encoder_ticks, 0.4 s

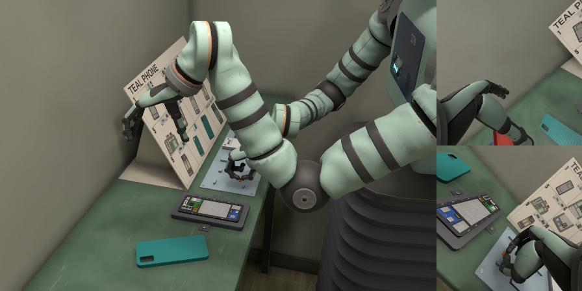R joints 25 19 -54 108 32 -112 106, 393 -58 29, 0 0 -100, 99 -16 0, 0, tips 15 31 90, 16 46 92, 6 36 58. L joints 47 7 4 105 61 -145 67, 534 187 285, 0 0 -100, -100 0 0, 81, tips 13 10 103, 18 -89 104, 3 -90 105. Torso joints 356. Base. Camera 346 899 695, 9 -86 -51, -99 -11 1
2333,2269,1437,3277,2407,776,3258,0,15,31,90,16,46,92,6,36,58,2581,2126,2095,3238,2739,395,2811,81,13,10,103,18,-89,104,3,-90,105,356,0,0,2048

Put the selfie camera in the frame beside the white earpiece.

2464,2174,1470,3077,2433,817,3241,0,16,38,87,17,40,88,6,36,54,2580,2127,2093,3238,2738,398,2810,81,13,10,103,18,-89,104,3,-90,105,357,0,0,2048
